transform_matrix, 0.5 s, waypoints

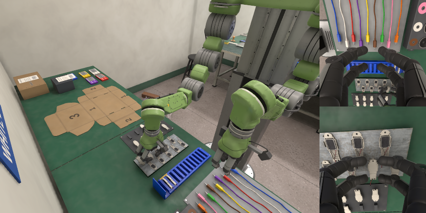R 596 -98 23, 0 -4 -100, 100 -2 1, 17, tips 18 -16 130, 18 17 130, -18 17 130, -18 -16 130. L 505 172 162, 0 0 -100, 100 0 0, 18, tips 18 17 147, 18 -17 146, -18 -17 146, -18 17 146. Base. Camera 897 277 636, -55 -60 -59, -75 66 2
right matrix: 0.019 1.000 0.004 0.596 0.999 -0.019 -0.044 -0.098 -0.044 0.005 -0.999 0.023; gripper: 0.017; thumb: 0.018 -0.016 0.130; index: 0.018 0.017 0.130; middle: -0.018 0.017 0.130; ring: -0.018 -0.016 0.130
left matrix: 0.003 1.000 0.000 0.505 1.000 -0.003 -0.004 0.172 -0.004 0.000 -1.000 0.162; gripper: 0.018; thumb: 0.018 0.017 0.147; index: 0.018 -0.017 0.146; middle: -0.018 -0.017 0.146; ring: -0.018 0.017 0.146
base: 0.000 0.000 0.000

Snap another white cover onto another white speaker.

right matrix: 0.040 0.999 -0.003 0.596 0.985 -0.040 -0.170 -0.128 -0.170 0.004 -0.985 0.024; gripper: 0.004; thumb: 0.018 -0.012 0.130; index: 0.018 0.008 0.130; middle: -0.018 0.008 0.130; ring: -0.018 -0.007 0.131
left matrix: 0.003 1.000 0.000 0.505 1.000 -0.003 -0.004 0.172 -0.004 0.000 -1.000 0.163; index: 0.018 -0.018 0.146; middle: -0.018 -0.018 0.146; ring: -0.018 0.018 0.146
